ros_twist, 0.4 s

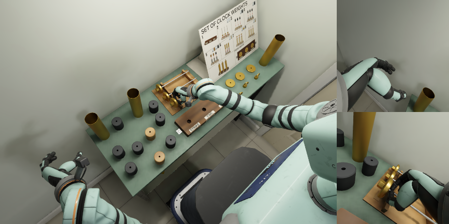R 512 -116 52, 2 27 -96, 100 -6 0, 0, tips 14 31 90, 16 43 92, 5 37 54. L 468 353 322, 63 -44 -64, -57 -82 0, 58, tips 13 -4 104, 20 -74 106, 6 -74 105. Base. Camera 186 235 866, 34 -31 -89, -65 -76 2

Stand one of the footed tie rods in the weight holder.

right_twist: {linear: {x: -0.001, y: 0.000, z: 0.045}, angular: {x: 0.00, y: 0.00, z: 0.00}}
right_gripper: {position: 0.000}
right_thumb: {thumb_x: 0.000, thumb_y: 0.000, thumb_z: 0.000}
right_index: {index_x: 0.000, index_y: 0.000, index_z: 0.000}
right_middle: {middle_x: 0.000, middle_y: 0.000, middle_z: 0.000}
left_twist: {linear: {x: 0.000, y: 0.000, z: 0.000}, angular: {x: 0.00, y: 0.00, z: 0.00}}
left_gripper: {position: 0.058}
left_thumb: {thumb_x: 0.000, thumb_y: 0.000, thumb_z: 0.000}
left_index: {index_x: 0.000, index_y: 0.000, index_z: 0.000}
left_middle: {middle_x: 0.000, middle_y: 0.000, middle_z: 0.000}
cmd_vel: {linear: {x: 0.000, y: 0.000}, angular: {z: 0.000}}
